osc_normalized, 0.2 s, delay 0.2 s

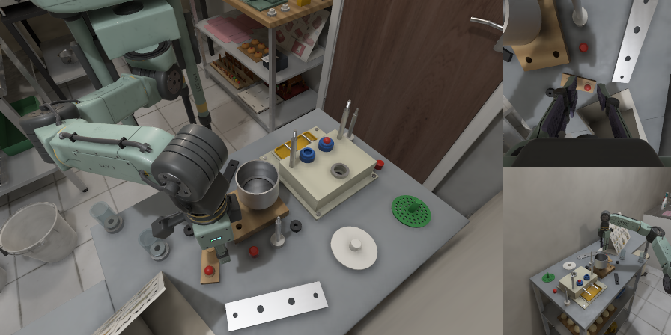R 773 -65 121, 0 0 -100, 98 -20 0, 34. Base. Camera 990 -92 609, -56 27 -78, 50 86 -6

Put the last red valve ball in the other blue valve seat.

[-0.007, -0.043, -0.058, 0.000, 0.000, 0.000, 0.43, 0.000, 0.000, 0.000]
